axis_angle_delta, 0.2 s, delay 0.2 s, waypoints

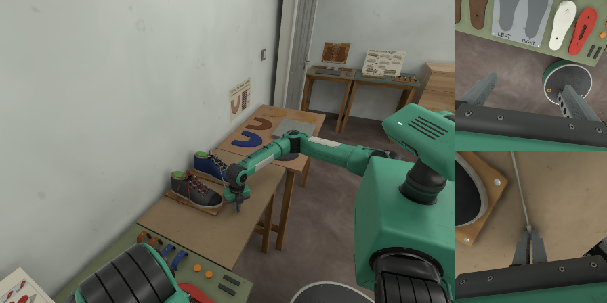R 594 -95 15, 0 1 -100, -74 -67 0, 6. L 456 533 367, 0 0 -100, 0 -100 0, 110. Base. Camera 314 599 817, 35 -76 -54, -91 -41 -2

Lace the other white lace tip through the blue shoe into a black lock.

right position: 0.2 -0.2 -0.3; rotation: 0.34 -0.42 -0.84 0.8; gripper: 0.0
left position: 0.0 0.0 0.0; rotation: 0.62 -0.78 -0.04 0.1
base: 0.0 0.1 0.0
